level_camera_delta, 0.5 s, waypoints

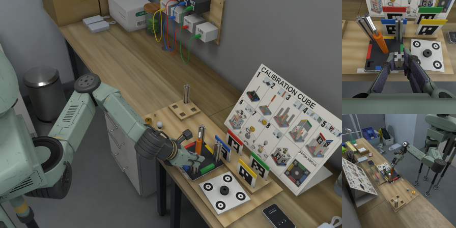R 91 871 712, 60 71 37, 54 -1 -84, 19. Base. Camera 985, 1 68 73, 100 -1 0

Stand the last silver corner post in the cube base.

R500500500500500500515
